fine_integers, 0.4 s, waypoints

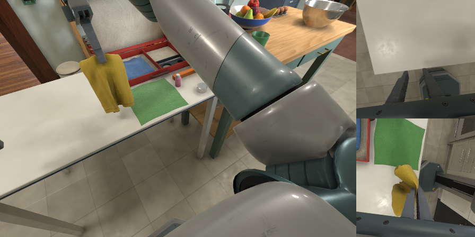R 693 -105 260, -42 0 -91, -91 0 42, 6. L 590 271 163, 0 0 -100, 1 -100 0, 40. Base. Camera 121 -41 548, 54 -36 -76, -55 -83 0
69258,-10488,25977,19790,-19876,-4286,620,58999,27061,16263,31403,160,45,4029,0,0,0

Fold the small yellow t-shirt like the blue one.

73817,-5987,25350,21041,-21244,-2080,720,58997,27038,16275,31412,160,55,4029,5,-8,3
